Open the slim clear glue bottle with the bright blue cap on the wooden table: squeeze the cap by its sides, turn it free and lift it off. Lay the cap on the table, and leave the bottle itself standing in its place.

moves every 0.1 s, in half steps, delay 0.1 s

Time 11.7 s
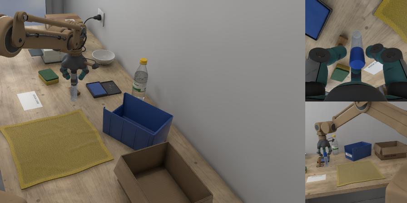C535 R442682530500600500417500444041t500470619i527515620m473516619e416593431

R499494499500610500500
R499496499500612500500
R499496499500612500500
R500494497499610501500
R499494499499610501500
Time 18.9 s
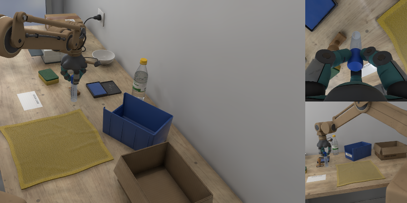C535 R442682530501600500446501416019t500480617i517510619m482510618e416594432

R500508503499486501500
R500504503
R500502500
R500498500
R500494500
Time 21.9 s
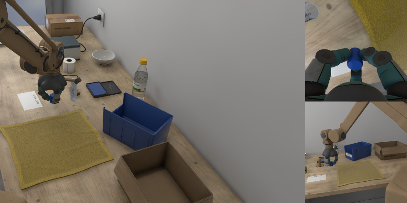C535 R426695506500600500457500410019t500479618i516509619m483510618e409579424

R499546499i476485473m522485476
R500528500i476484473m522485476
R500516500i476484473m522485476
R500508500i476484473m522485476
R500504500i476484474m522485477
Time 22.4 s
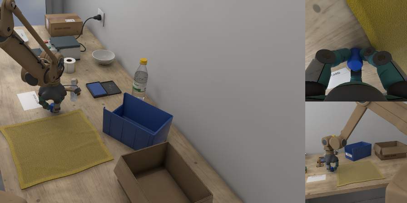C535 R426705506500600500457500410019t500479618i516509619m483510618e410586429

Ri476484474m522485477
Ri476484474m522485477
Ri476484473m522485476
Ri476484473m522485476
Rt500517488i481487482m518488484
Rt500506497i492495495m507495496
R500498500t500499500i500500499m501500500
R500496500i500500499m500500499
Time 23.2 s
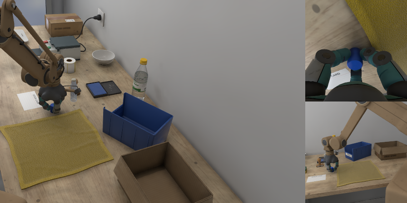C535 R426706506500600500457500410020t500478618i516509620m482510619e410586429

Rt500500499i500500499m500500499
R501496499t500500499i500500499m500500499
Rt500498499i502501499m498501499
R499496499t500493500i508505499m493504500
R499494499t500487500i514508499m488507500
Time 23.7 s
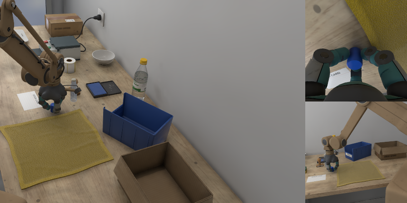C535 R426705506500600500457500410025t500475618i518511619m481511618e410586429

R500486500t500486501i514508500m487507501
R500478500t500491501i510506501
R500464500t500497501m495503501
R500450500
R501434499
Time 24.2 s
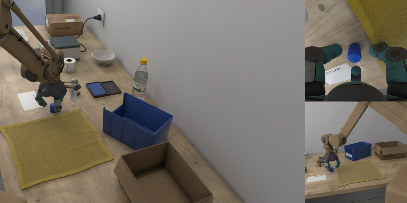C535 R426700506500600500457500410055t500461619i532519619m468518619e410583426

R500422497
R499412499
R500408500
R500408500
R500412500
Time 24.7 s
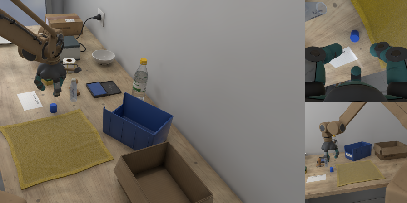C535 R426678506500600500457500410055t500462620i533519619m467519619e408571417

R500422500
R500432500
R500446500
R500462500
R500482500
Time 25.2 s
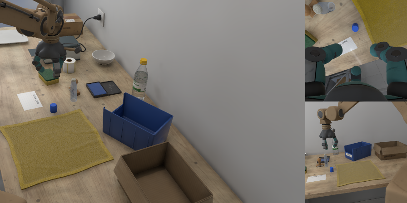C535 R426658506500600500457500410055t500462620i533519619m467519619e406563409

R501494499
hold
hold
hold
hold
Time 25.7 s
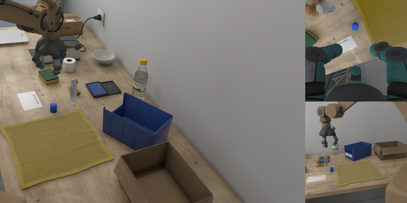C535 R426655506500600500457500410055t500462620i533519619m467519619e406562408

hold
hold
hold
hold
hold
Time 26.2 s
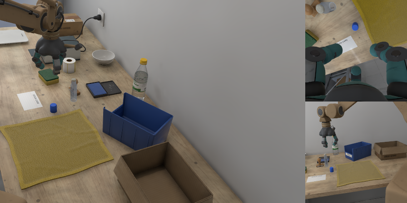C535 R426655506500600500457500410055t500462620i533519619m467519619e406562408

done
